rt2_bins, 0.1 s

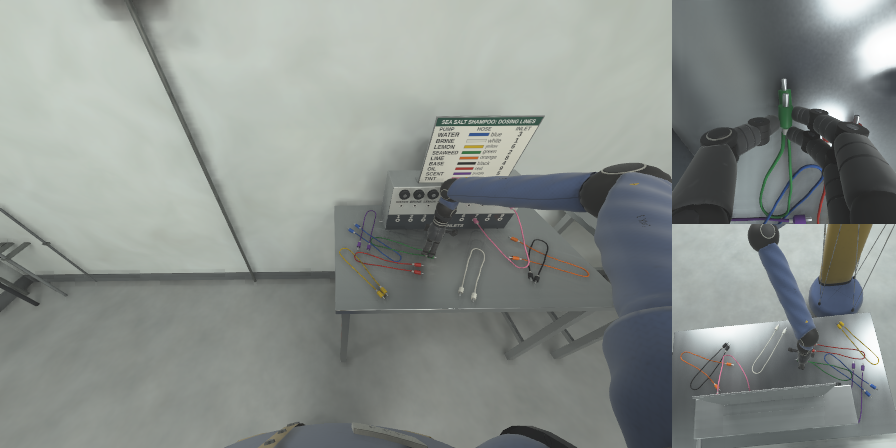R 851 -465 899, 0 2 -100, -92 38 1, 10, tips 0 -16 176, 15 18 177, -15 14 178. Base. Camera 142 -10 1748, 73 -1 -68, -1 -100 0

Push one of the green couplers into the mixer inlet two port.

0 139 124 126 126 128 140 255 128 128 128 128 128 128 128 128 128 128 128 128
